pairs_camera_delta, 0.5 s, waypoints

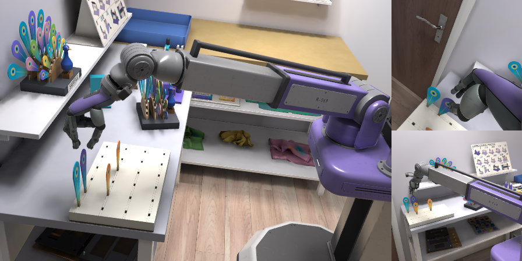R -263 29 976, -12 94 33, -99 -9 -8, 16, tips 14 32 122, 24 63 123, 6 63 123, -9 32 78, -18 32 71. Base. Camera 698, 11 -85 -51

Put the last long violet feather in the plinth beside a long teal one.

position x=-4 y=+32 z=+19 rotation rx=+0.1 ry=-0.1 rz=+0.1 grip=-11 thumb thumb_x=+1 thumb_y=+7 thumb_z=+0 index index_x=+0 index_y=-5 index_z=-1 middle middle_x=+0 middle_y=-7 middle_z=+0 ring ring_x=+0 ring_y=+0 ring_z=-1 little little_x=+1 little_y=+0 little_z=+0 | base forward=+0 left=+0 turn_left=+0.0
